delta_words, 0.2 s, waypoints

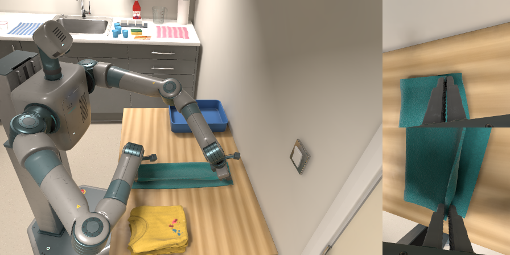R -194 986 878, -13 94 33, 11 34 -93, 10. L 262 986 924, 41 86 31, 18 25 -95, 4. Base. Camera 1798, 5 61 79, 100 -8 0

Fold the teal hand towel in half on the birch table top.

R right 1 up 2 near 4 tipaway 0 open 13 L up 1 near 5 tipaway 0 open 19
